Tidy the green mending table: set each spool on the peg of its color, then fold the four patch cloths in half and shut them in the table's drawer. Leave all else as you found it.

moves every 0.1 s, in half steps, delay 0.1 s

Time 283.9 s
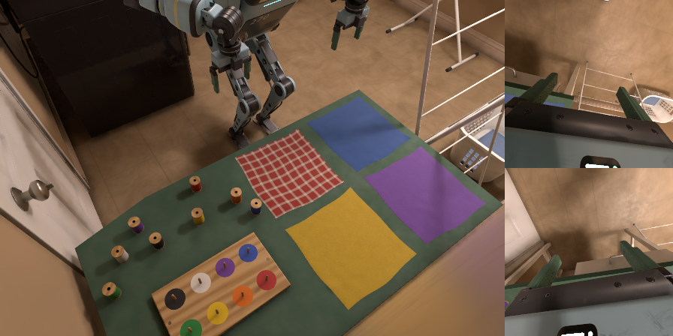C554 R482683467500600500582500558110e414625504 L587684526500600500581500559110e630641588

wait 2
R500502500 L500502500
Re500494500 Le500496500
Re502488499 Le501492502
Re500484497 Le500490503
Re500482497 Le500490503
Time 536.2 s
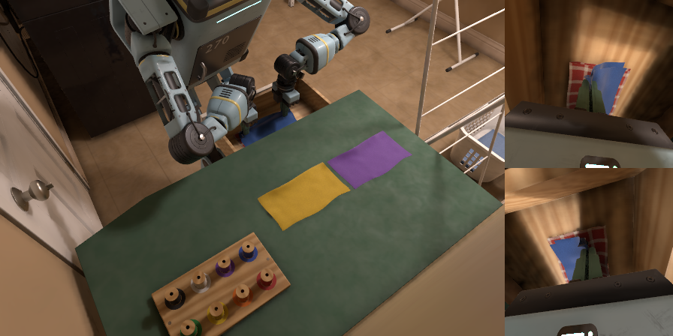C554 R493735459504600494446507584003e458671393 L531736485503600494554493416002e590668533

L500502503
hold
hold
R500500500500500500509 L500500500500500500510
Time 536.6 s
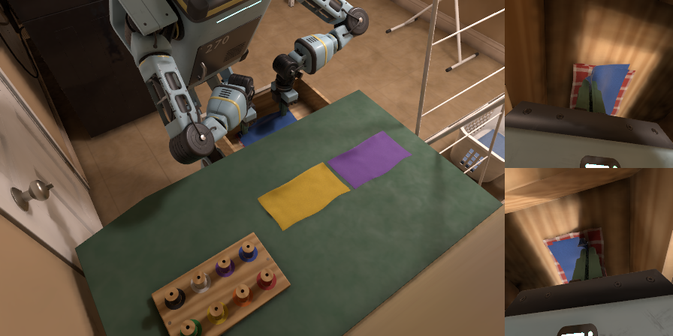C554 R492736460504600494446507584003e458672393 L530737486503600494554493416002e590668534

hold
hold
L500500500
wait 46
R500500500500500500512 L500500500500500500512
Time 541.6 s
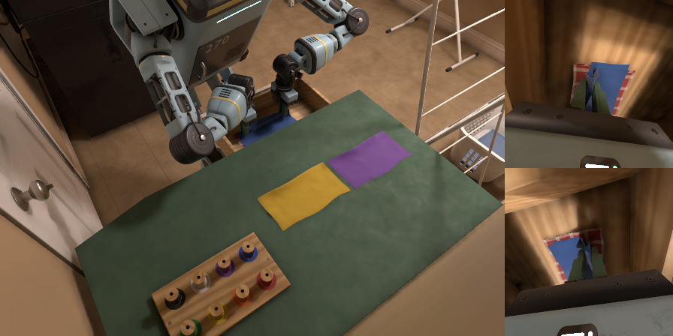C554 R492736460504600494446507584012e458672393 L530737486503600494554493416012e590668534

hold
hold
hold
R500500500500500500506 L500500500500500500506
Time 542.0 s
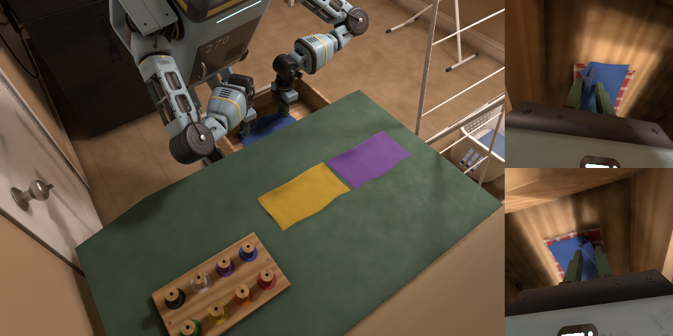C554 R492736460504600494446507584024e458672393 L530737486503600494554493416024e590668534

R497500502 L498498504
R495496506 L496496508
R493494510 L493494510
R492490513 L492490513
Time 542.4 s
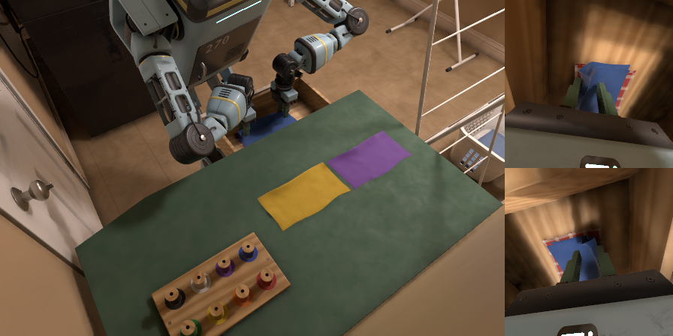C554 R492736461504600494446507584030e458672394 L530737487503600494554493416030e590668534

R491482514501500502500 L491482514503500500500
R492474513 L491474514504500502500
R494468509504500502500 L493468510504500502500
R497464502505500504500 L498464504504500502500
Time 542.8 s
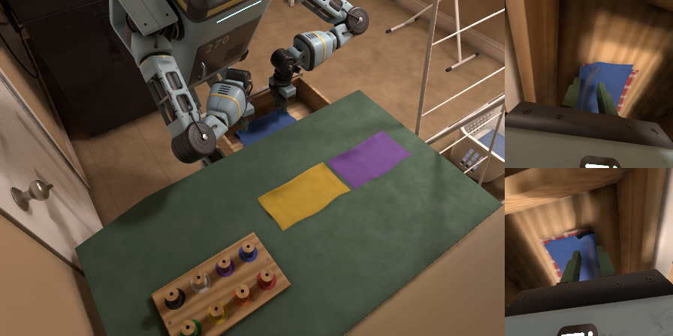C554 R490732463503600495446506584030e459673395 L528733490503600495554495416030e590668534

R510458483 L511458482504500502500
R525454461502500503500 L525454461504500502500
R533450450 L533450450504500502500
R534450449504500502503 L531450449502500503503
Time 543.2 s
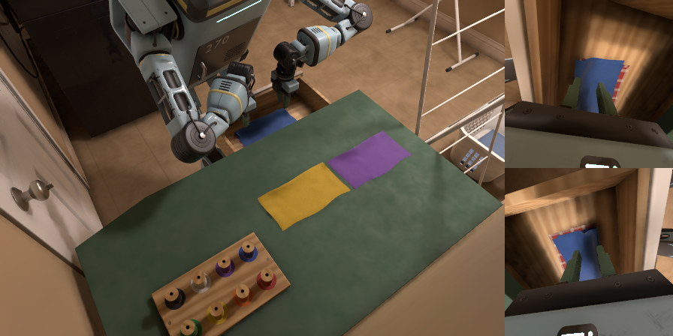C554 R492723460501600498446502584030e459668391 L530724487501600498554498416030e592663532

R531448449 L529448448501500502500
R525450451e490450470 L524448452e510462467
R514468469 L514468469
L506488488
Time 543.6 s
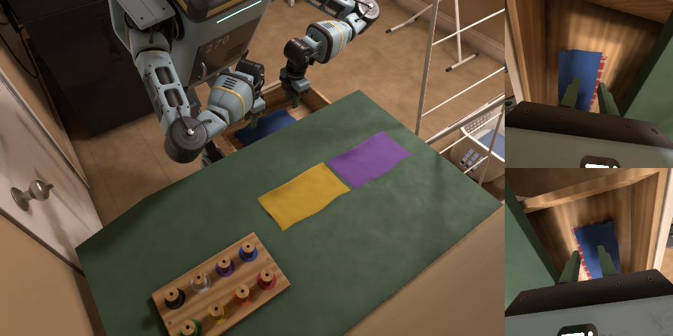C554 R498712449500600500446500584033e457657384 L536713476500600499554499416033e595655526

R500500500
L500500500500500500500
hold
hold
hold
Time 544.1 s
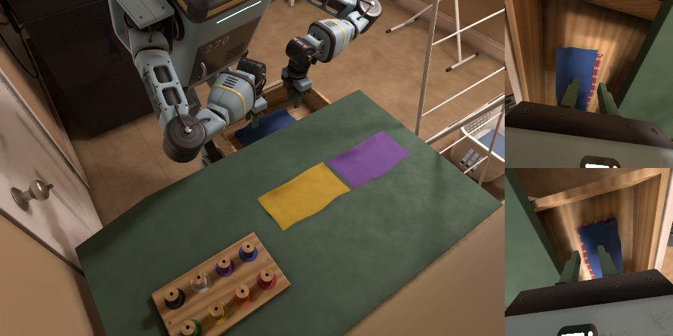C554 R499710448500600500446500584033e457656383 L537711474500600500554500416033e595654525

R506474475498500501503 L506474475500500500503
R513446448497500500506 L513446450499500498505
R515440434 L513438438
R514452432499500498500 L513450435
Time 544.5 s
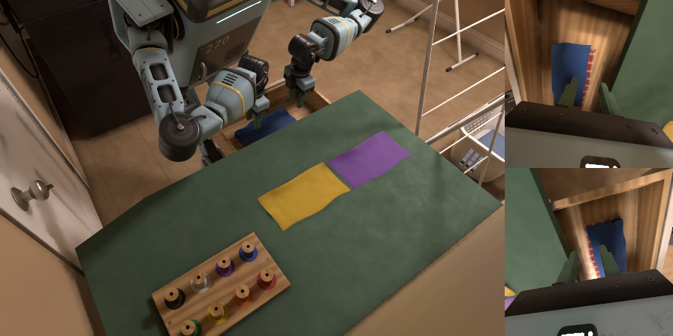C554 R501703441501600499446501584039e455651381 L539704467501600499554499416038e595651521

R516472425 L516470425
R516492418500500500503 L516490415497500500504
R516502412 L515500411
R515502411 L515502411
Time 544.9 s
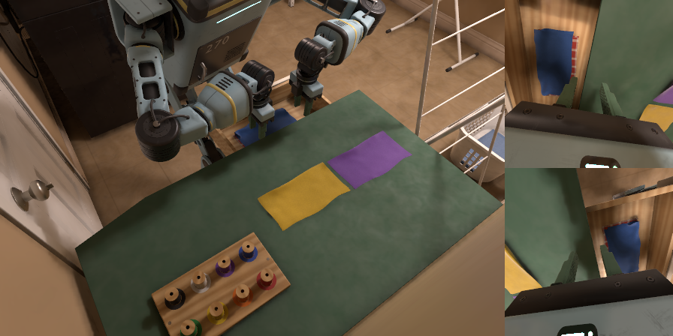C554 R504698424501600499446501584042e445645376 L542699451501600499554499416042e593647510

R515500411 L515500411e473488445
R516502412497500500504 L515500411500500500503e470486445
R518502411 L516502412e468490444
R515502411 L516502412e463492445
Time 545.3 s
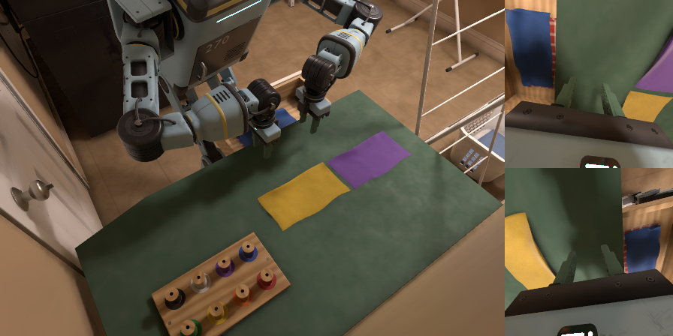C554 R507698405501600499446501584046e437642374 L545699432500600499554499416045e587645498

R515502411 L517500410
R516502412499500498503 L515500411496498498504
R515502411 L516504412
R515500414 L518502414
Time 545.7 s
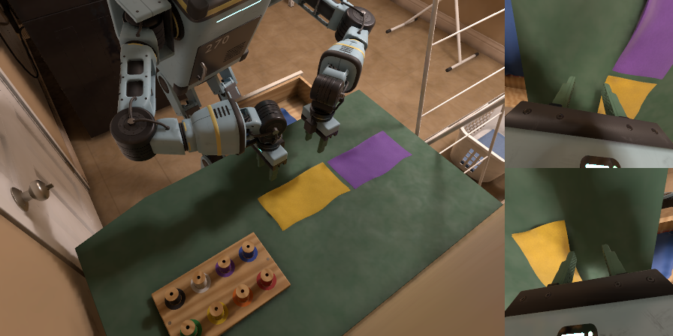C554 R510699386501600499446501584049e434640373 L549700413501600499555499416049e578643486

R512500430e506490498 L512500430
R508502451 L509500448
R505500474 L505500474
hold
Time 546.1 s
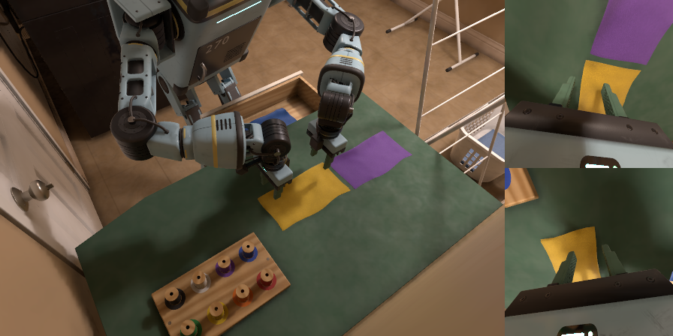C554 R512699372501600499446501584049e435639373 L551700399501600499555499416049e567642476

hold
hold
R500510500 L502512499
R500522500 L502524499
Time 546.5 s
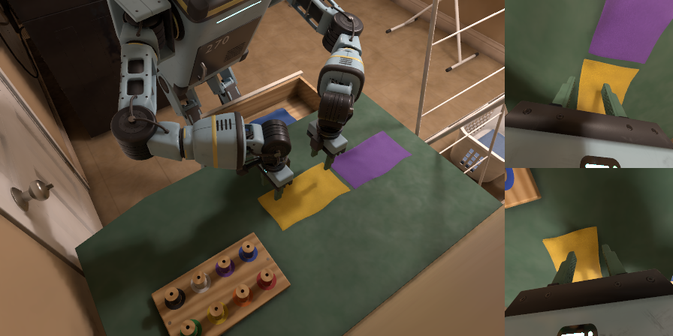C554 R513699372501600498446502584049e435639373 L551700399501600498555498416049e566642475

R498536501 L499536498
R500544503 L500542500
R500538503 L500538500
R500528500 L502528499
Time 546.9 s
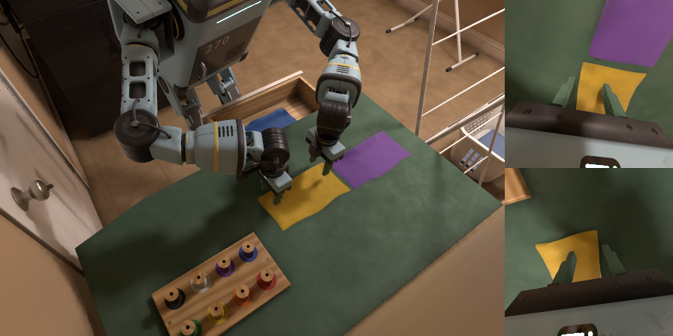C554 R512707372501600499446502584049e435642374 L551708399501600498555498416049e565645475

R500518500 L500518500
R500516500 L500514500
R500510500 L500510500
R500508500 L500508500
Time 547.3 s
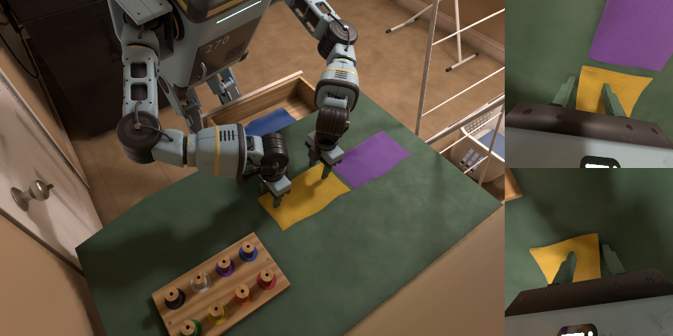C554 R512710372501600498446502584048e436644374 L551711399501600498555498416049e564648475

hold
hold
R502508499501498502497 L502508496501500502496
R502508496501498502492 L504508495501500502491
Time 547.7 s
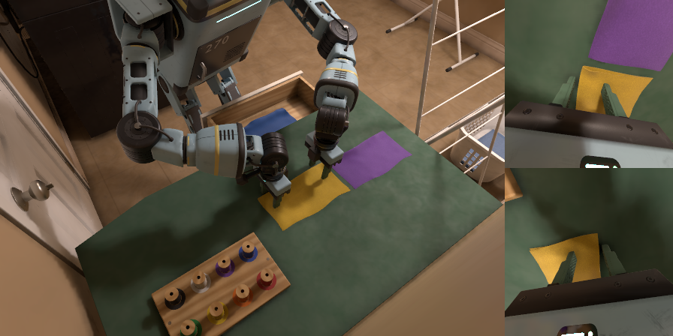C554 R512710372501600498446503584048e436644374 L551712399502600498555497416049e564648475

R504508495503500500500 L502508496
R502508496503500500494 L500508497503500500495
R504508495 L504508495
R502510496503500500496 L504508495501500502495
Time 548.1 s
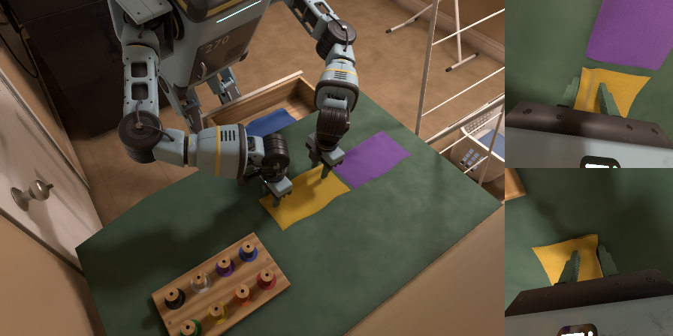C554 R513710371501600498445503584034e436644374 L552712398502600498555497416035e563647474

R504510495 L504508495
R504510495501500502495 L504508495501500502496
R504510492 L505508494
R502510493501500502496 L504508495501500502495
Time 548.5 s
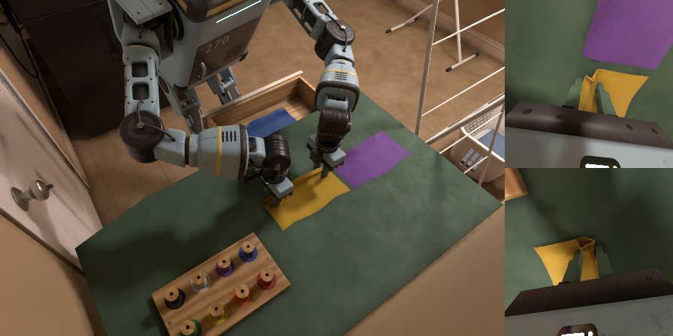C554 R514710370501600498445502584025e437644375 L552711397501600498555498416026e561647473

R504510492 L505508494
R504510492502500499495 L505508494500500500495
R504510492 L505508494
R504510492500500500495 L505508494500500500495
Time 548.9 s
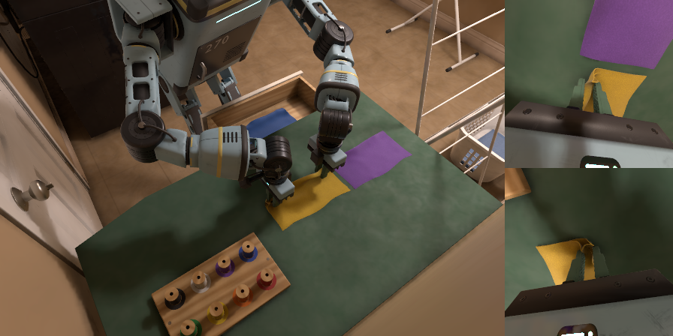C554 R514710369501600498445502584016e438644375 L553711396501600498555498416016e560647472

R506510491 L507508492
R503510490501500502496 L507508492501500502495
R503510490 L507508492
R503510490500500500500 L510508493
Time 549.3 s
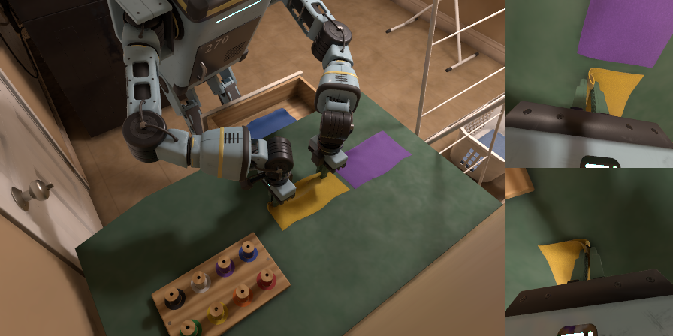C554 R515710369501600499445501584006e439644375 L553711395501600499555499416010e559647472

R503510490500500500495 L510508493499500498495
L508508494499500498495
hold
hold
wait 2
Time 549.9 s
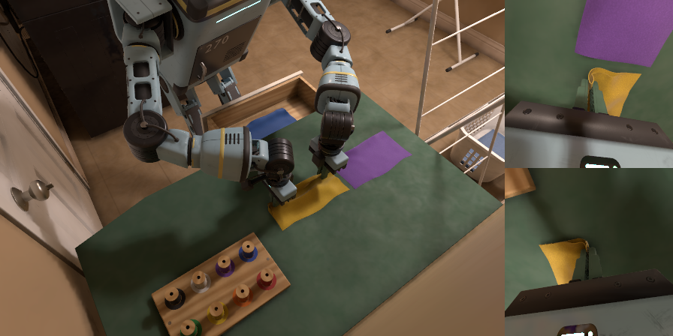C554 R515710368501600499445501584003e439644375 L554711394501600498554498416006e558646471

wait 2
R501508492 L506506498
R500504493 L507502500503500500500
R499498496 L506496501
R498490497501500502500 L504490502
R496482498 L502482503e510484500
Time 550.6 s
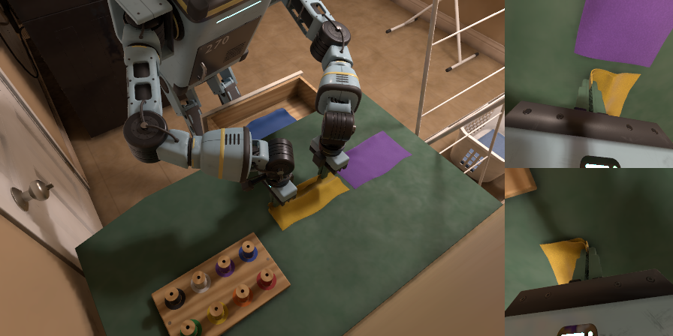C554 R516710368501600499445501584003e439644375 L554711394500600499554499416003e558646471

R496476501 L499474506501500502500
R494466505e496478495 L498464507
R492456506 L496458508
R494450509 L496450511
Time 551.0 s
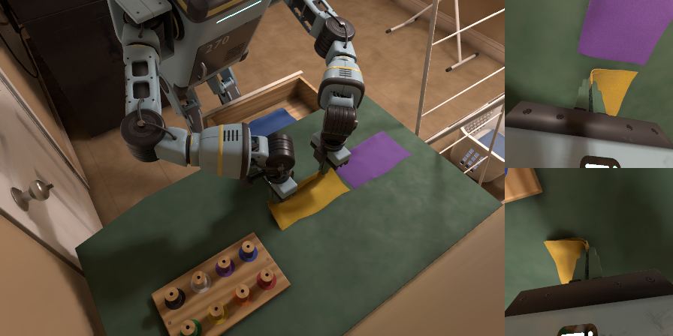C554 R515705368500600500445500584003e438641374 L554705395500600500554500416003e560643472

R494452515 L495450516
R491450522 L494450525
R489448528 L493448530
R491446532 L491448534
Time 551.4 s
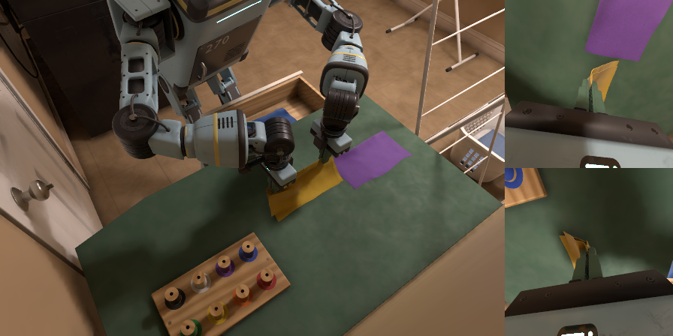C554 R514694372501600500445501584003e436637373 L552694398500600499554500416003e566638474

R489450536 L492450539
R490468553e499482498 L494468555e544488535
R490488570501500502500 L494490575
R492498579 L496500584
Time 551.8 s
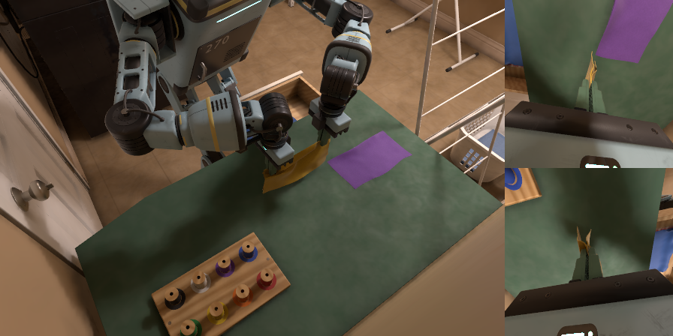C554 R512684380501600500445501584003e435633372 L550684407500600499554499416003e574635480

R491500584 L494500585503498500500
R490498583 L493500583
R490498580 L494500585
R492500582 L494498585
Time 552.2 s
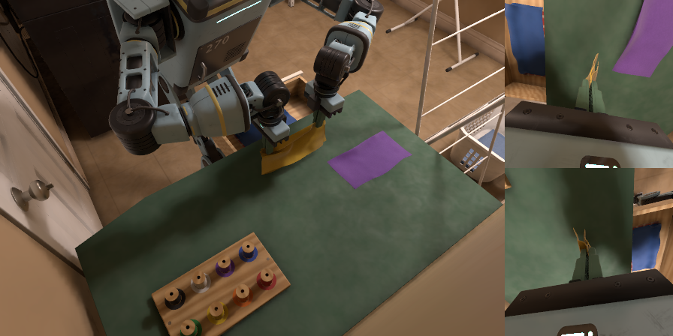C554 R510683398501600500445501584003e437633373 L549684424500600499555499417003e585638492

R490500583e532498506 L494500585e533500553
R490498583 L494500585
R490500580 L494500582
R490508573 L494508578
